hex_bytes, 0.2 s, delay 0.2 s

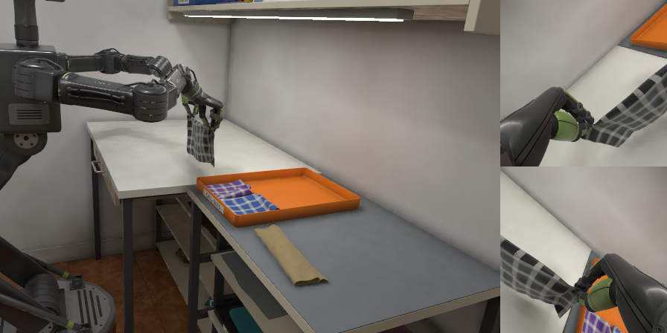R -110 338 1485, 14 99 5, 87 -15 47, 0, tips 16 35 125, 23 50 126, 8 48 126, -10 43 56, -22 42 51. L -206 339 1698, 12 99 6, -93 14 -33, 0, tips 15 -39 125, 25 -47 125, 6 -49 127, -10 -43 56, -22 -42 51. Base. Camera 1318, 2 30 95, 100 -7 0

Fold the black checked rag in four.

7EF7CC7D87F4801800FFF8008008008008008008008008008008008008008008008178307D480C7FD800FFF8008008008008008008008008008008008008008008006037217FD
